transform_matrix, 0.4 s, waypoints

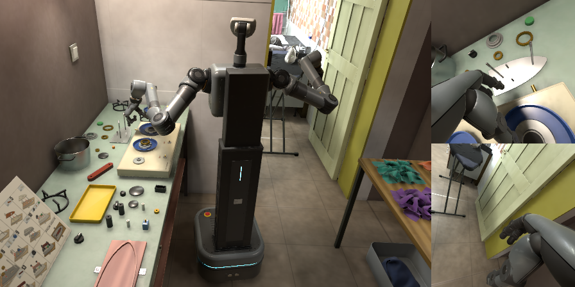R 385 -580 1095, 1 -1 -100, 67 -74 1, 66, tips 17 6 124, 27 88 125, 6 88 125, -13 40 66. L 211 534 941, 9 -40 -91, 4 -91 40, 71, tips 16 13 122, 29 -105 124, 6 -43 78, -13 -40 66. Base. Camera -1481 364 1762, 85 -15 -50, -15 -99 4
right matrix: 0.741 0.672 0.009 0.385 0.672 -0.741 -0.007 -0.580 0.002 0.011 -1.000 1.095; gripper: 0.066; thumb: 0.017 0.006 0.124; index: 0.027 0.088 0.125; middle: 0.006 0.088 0.125; ring: -0.013 0.040 0.066
left matrix: 0.995 0.038 0.090 0.211 0.071 -0.915 -0.397 0.534 0.067 0.402 -0.913 0.941; gripper: 0.071; thumb: 0.016 0.013 0.122; index: 0.029 -0.105 0.124; middle: 0.006 -0.043 0.078; ring: -0.013 -0.040 0.066
base: 0.000 0.000 0.000

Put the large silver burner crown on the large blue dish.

right index: 0.028 0.088 0.125; ring: -0.013 0.040 0.067
left matrix: 0.992 0.066 0.105 0.214 0.102 -0.918 -0.384 0.544 0.071 0.392 -0.917 0.969; gripper: 0.049; thumb: 0.017 -0.003 0.124; index: 0.028 -0.089 0.125; middle: 0.006 -0.044 0.075
